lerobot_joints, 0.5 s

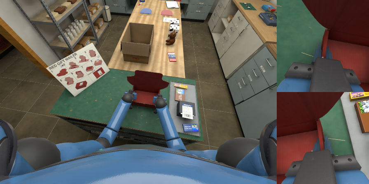R joints -12 -5 97 -18 -54 28, 545 -171 44, 65 -11 -75, -17 -98 0, 13. L joints -22 5 87 -10 -50 15, 586 50 49, 66 -12 -74, -17 -99 0, 13. Torso joints 838. Base. Head 0 58. Camera 100 2 849, 53 0 -85, 0 -100 0
{"right_j1.pos": -12.2, "right_j2.pos": -4.6, "right_j3.pos": 96.6, "right_j4.pos": -17.7, "right_j5.pos": -54.2, "right_j6.pos": 27.7, "right_grip.pos": 14, "left_j1.pos": -21.5, "left_j2.pos": 4.6, "left_j3.pos": 86.8, "left_j4.pos": -10.3, "left_j5.pos": -50.2, "left_j6.pos": 15.3, "left_grip.pos": 14, "t1.pos": 837.9, "forward.pos": 0.0, "left.pos": 0.0, "turn_left.pos": 0.0, "pan.pos": 0.0, "tilt.pos": 58.0}

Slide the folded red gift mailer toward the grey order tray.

{"right_j1.pos": -12.5, "right_j2.pos": -3.6, "right_j3.pos": 95.9, "right_j4.pos": -18.4, "right_j5.pos": -54.2, "right_j6.pos": 28.0, "right_grip.pos": 5, "left_j1.pos": -20.9, "left_j2.pos": 5.8, "left_j3.pos": 86.0, "left_j4.pos": -8.7, "left_j5.pos": -50.6, "left_j6.pos": 13.7, "left_grip.pos": 0, "t1.pos": 837.9, "forward.pos": -0.1, "left.pos": -0.4, "turn_left.pos": 0.0, "pan.pos": 0.0, "tilt.pos": 58.0}
